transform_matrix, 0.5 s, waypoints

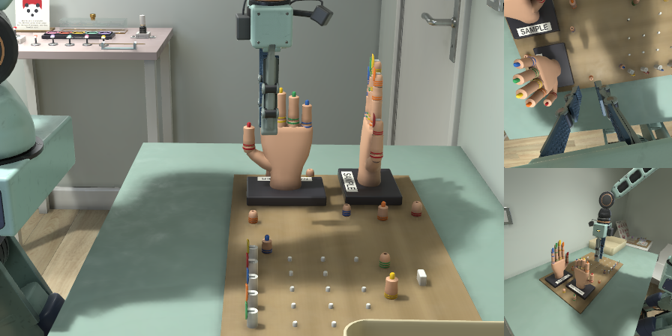R 401 219 190, 0 1 -100, 16 -99 -1, 30. Base. Camera 456 -952 546, -6 93 -35, 100 7 0
matrix: 0.988 0.155 -0.004 0.401 0.155 -0.988 0.005 0.219 -0.003 -0.006 -1.000 0.190; gripper: 0.030
base: 0.000 0.000 0.000

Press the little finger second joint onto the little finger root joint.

matrix: 0.970 0.242 -0.001 0.407 0.242 -0.970 0.003 0.104 -0.001 -0.003 -1.000 0.071
